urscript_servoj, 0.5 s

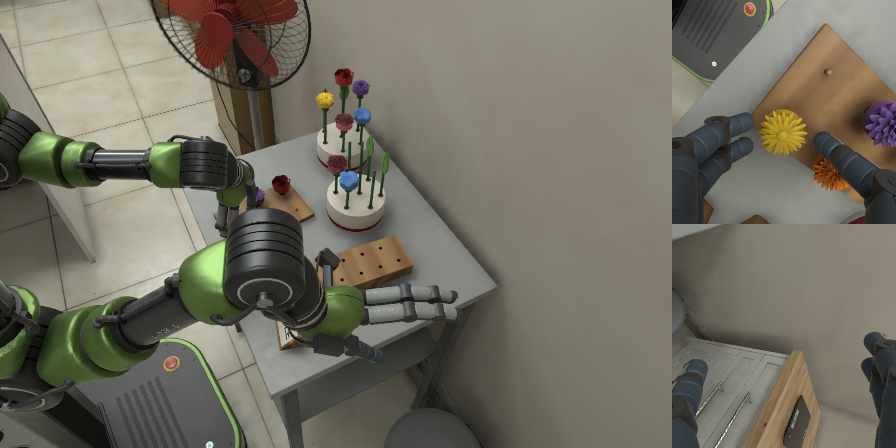R joints 29 -12 138 0 -106 0, 447 -422 1067, 76 -42 -49, 43 -24 87, 126, tips 0 -75 146, 12 74 147, -12 74 147. L joints -39 -4 100 -38 -85 -106, 414 36 836, -1 0 -100, 82 57 -1, 50, tips 0 34 145, 12 -33 147, -12 -33 147. Torso joints 698. Base. Camera 213 -594 1606, 36 52 -77, 83 -55 2
servoj([0.5023, -0.2060, 2.4165, 0.0016, -1.8526, 0.0028]) # right
rq_move(0) # right
set_thumb([0.000, -0.075, 0.146]) # right
set_index([0.012, 0.074, 0.147]) # right
set_middle([-0.012, 0.074, 0.147]) # right
servoj([-0.6829, -0.0669, 1.7384, -0.6673, -1.4779, -1.8510]) # left
rq_move(155) # left
set_thumb([0.000, 0.034, 0.145]) # left
set_index([0.012, -0.033, 0.147]) # left
set_middle([-0.012, -0.033, 0.147]) # left
set_torso([0.698])
set_base([0.000, 0.000, 0.0000])

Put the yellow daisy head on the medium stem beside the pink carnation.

servoj([-0.6890, -0.0683, 1.7011, -0.6785, -1.4485, -1.8210]) # left
rq_move(165) # left
set_thumb([0.000, 0.030, 0.145]) # left
set_index([0.012, -0.029, 0.147]) # left
set_middle([-0.012, -0.028, 0.146]) # left
set_base([0.000, 0.000, -0.0001])
